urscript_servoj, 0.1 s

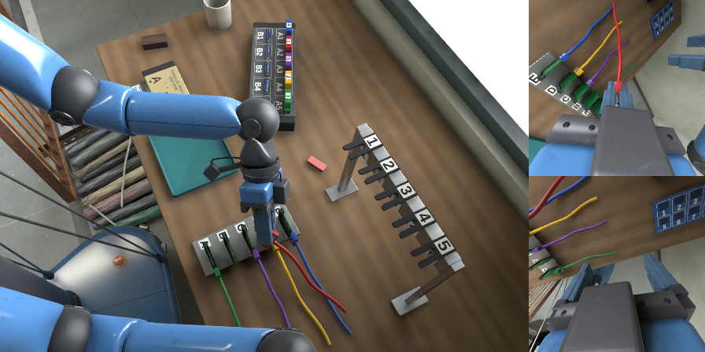R joints 23 15 98 0 -113 -23, 485 -386 181, 0 0 -100, 0 -100 0, 94. L joints -27 29 68 35 -86 -6, 528 -153 182, -11 -59 -80, -53 -64 55, 9. Torso joints 791. Base. Camera 454 -420 966, 12 44 -89, 96 -29 -1
servoj([0.3994, 0.2693, 1.7034, 0.0001, -1.9718, -0.3995]) # right
rq_move(0) # right
servoj([-0.4649, 0.5074, 1.1940, 0.6174, -1.5067, -0.1134]) # left
rq_move(230) # left
set_torso([0.791])
set_base([0.000, 0.000, 0.0000])

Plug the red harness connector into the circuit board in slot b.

servoj([-0.5187, 0.4740, 1.2076, 0.5497, -1.4549, -0.3173]) # left
rq_move(254) # left
set_base([0.000, 0.000, -0.0003])
